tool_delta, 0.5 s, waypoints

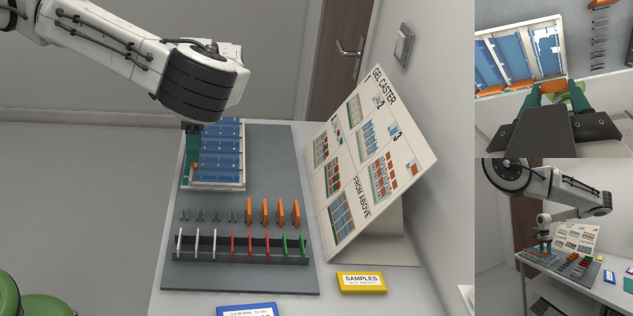R -73 606 911, 0 100 -7, 0 -7 -100, 55. Base. Camera 707, 3 57 82, 100 -5 0

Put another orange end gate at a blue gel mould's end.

R503498524500499500494 B500500500
